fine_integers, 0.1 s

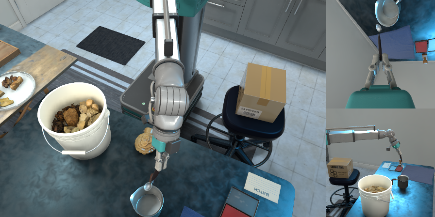R 834 459 310, 44 11 -89, -84 42 -35, 4. Camera 1064 592 925, -52 -29 -80, -50 87 1
83380,45888,30961,-14761,22509,-2031,401

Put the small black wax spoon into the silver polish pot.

83343,45851,28236,-14689,22413,-2043,0
